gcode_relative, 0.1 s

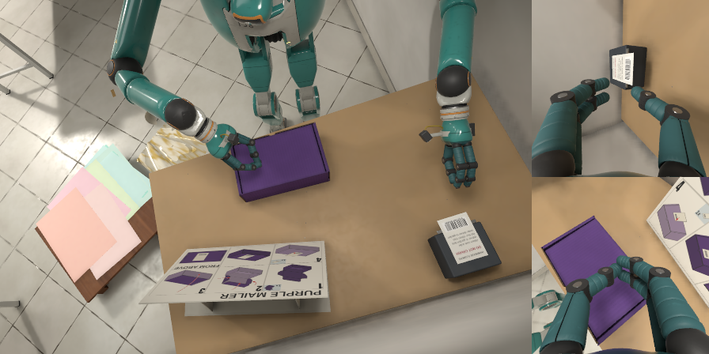R 540 -40 177, 29 60 -74, 91 -41 2, 0, tips 0 -6 145, 12 3 146, -12 3 146. L 620 460 151, 87 3 -49, -48 -8 -87, 30, tips 0 24 146, 12 -23 147, -12 -23 147. Base. Camera 877 138 1022, -32 -16 -93, 2 98 -18

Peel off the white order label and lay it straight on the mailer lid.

T2 G91 G1 X6.0 Y-0.7 Z-9.4 A-0.1 B-2.5 C-0.5 S29.6
